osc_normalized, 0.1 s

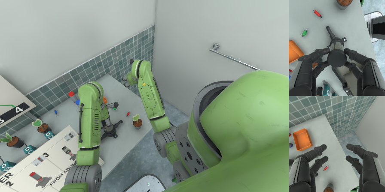R 589 -312 227, 56 -12 -82, -22 -98 0, 50, tips 18 -33 147, 18 33 147, -18 33 147, -18 -33 147. L 487 -65 145, 0 0 -100, -96 29 0, 35, tips 19 25 145, 18 -26 146, -18 -24 145, -18 24 146. Base. Camera 95 -44 814, 49 -35 -80, -58 -81 0

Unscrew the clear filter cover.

[0.000, 0.000, 0.000, 0.000, 0.000, 0.000, 0.20, 0.000, 0.000, 0.000, 0.000, 0.000, 0.000, 0.000, 0.000, 0.000, 0.000, 0.000, 0.000, 0.000, 0.000, 0.000, 0.001, 0.002, -0.101, 0.42, 0.000, 0.006, 0.001, 0.000, -0.010, 0.000, 0.000, -0.011, 0.000, 0.000, 0.007, 0.001, 0.000, 0.000, 0.000]
